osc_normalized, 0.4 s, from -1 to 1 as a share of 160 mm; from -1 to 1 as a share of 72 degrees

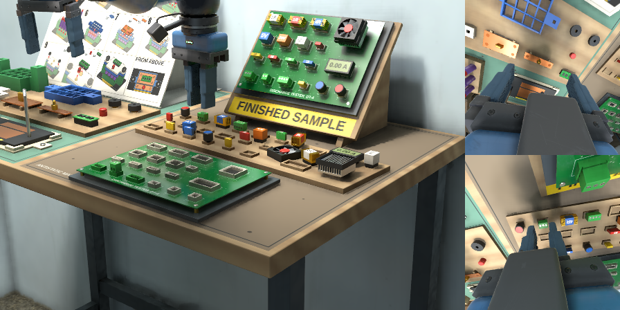R 623 -96 872, -1 0 -100, -13 -99 0, 24. L 532 174 956, 9 -1 -100, 14 -99 2, 94. Base. Camera -413 -874 1217, 78 53 -33, 56 -83 -2

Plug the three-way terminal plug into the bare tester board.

[0.003, -0.002, -0.019, 0.000, 0.000, -0.004, 0.49, 0.000, 0.000, 0.000, 0.000, 0.000, 0.000, -1.00, 0.000, 0.000, 0.000]
